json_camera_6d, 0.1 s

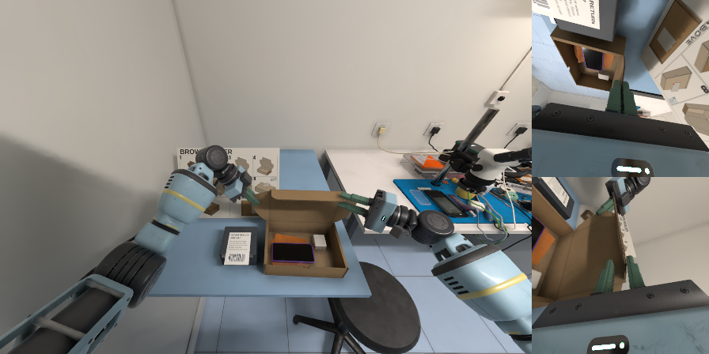R 234 69 540, -87 -28 41, 2 -84 -54, 22. L -36 81 616, 57 64 52, 1 -63 77, 2. Base. Camera 1381, 0 -78 -63
{"right": {"position": [0.234, 0.069, 0.540], "rotation": [-0.500, 0.462, -0.732, 0.017, -0.840, -0.542], "gripper": 0.022}, "left": {"position": [-0.036, 0.081, 0.616], "rotation": [-0.824, 0.432, 0.368, 0.012, -0.634, 0.773], "gripper": 0.002}, "base": [0.000, 0.000, 0.000]}

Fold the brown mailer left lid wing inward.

{"right": {"position": [0.237, 0.070, 0.539], "rotation": [-0.500, 0.463, -0.732, 0.017, -0.840, -0.542], "gripper": 0.022}, "left": {"position": [-0.036, 0.081, 0.616], "rotation": [-0.825, 0.432, 0.365, 0.010, -0.634, 0.774], "gripper": 0.001}, "base": [0.000, 0.000, 0.000]}
